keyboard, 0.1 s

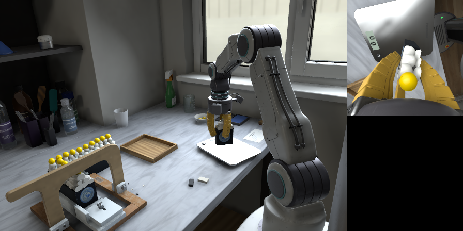R 149 443 930, 0 100 0, 62 0 -78, 30. Camera 541, -2 36 93, 100 6 0

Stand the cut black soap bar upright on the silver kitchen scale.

> d9 f6 w6 e1 x4
